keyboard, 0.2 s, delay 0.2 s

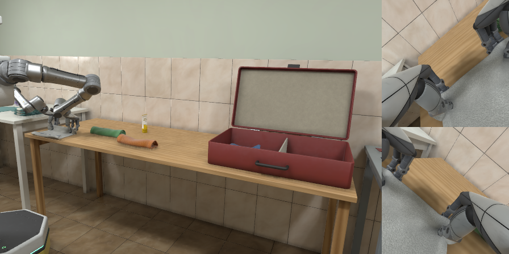R -855 493 1990, 0 100 0, 34 0 94, 9, tips 15 32 135, 25 57 137, 1 57 136, -12 52 132. L -1018 493 2066, 0 100 0, -52 0 -85, 7, tips 15 -31 135, 26 -54 136, 9 -55 137, -12 -54 132. Base. Camera 518, 1 22 98, 100 -3 0

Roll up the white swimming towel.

R> r1 x9 middle 0 -1 0 ring 0 -1 0 L> r1 x7
